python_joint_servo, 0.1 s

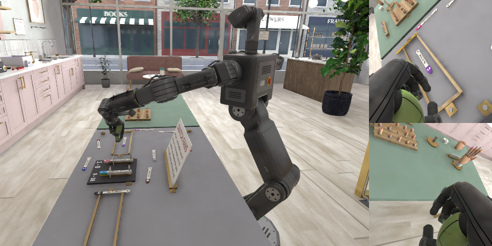R joints 88 88 -79 119 81 -63 22, 431 -368 268, 1 0 -100, 98 20 1, 8, tips 18 30 107, 18 63 108, 6 43 74, -10 41 66, -21 39 60. L joints 61 78 -81 69 131 -57 -81, 432 503 80, 0 0 -100, -61 79 0, 9, tips 17 -30 106, 18 -64 108, 6 -44 74, -10 -40 66, -22 -39 60. Torso joints 460. Base. Camera -509 1204 561, 58 -75 -32, -79 -62 2
right.servo_j([1.528, 1.540, -1.372, 2.075, 1.413, -1.091, 0.380])
right.gripper.move(0.008)
right.move_thumb(0.018, 0.030, 0.107)
right.move_index(0.018, 0.063, 0.108)
right.move_middle(0.006, 0.043, 0.074)
right.move_ring(-0.010, 0.041, 0.066)
right.move_little(-0.021, 0.039, 0.060)
left.servo_j([1.057, 1.370, -1.420, 1.204, 2.295, -0.998, -1.413])
left.gripper.move(0.009)
left.move_thumb(0.017, -0.030, 0.106)
left.move_index(0.018, -0.064, 0.108)
left.move_middle(0.006, -0.044, 0.074)
left.move_ring(-0.010, -0.040, 0.066)
left.move_little(-0.022, -0.039, 0.060)
torso.move(0.460)
base.move(0.000, 0.000, 0.000)

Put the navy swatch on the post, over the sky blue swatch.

right.move_thumb(0.018, 0.029, 0.107)
right.move_middle(0.006, 0.044, 0.074)
right.move_ring(-0.010, 0.041, 0.065)
right.move_little(-0.021, 0.039, 0.059)
left.servo_j([1.036, 1.391, -1.424, 1.222, 2.277, -0.852, -1.239])
left.move_thumb(0.017, -0.030, 0.107)
left.move_middle(0.006, -0.044, 0.073)
left.move_ring(-0.010, -0.040, 0.065)
left.move_little(-0.021, -0.039, 0.059)
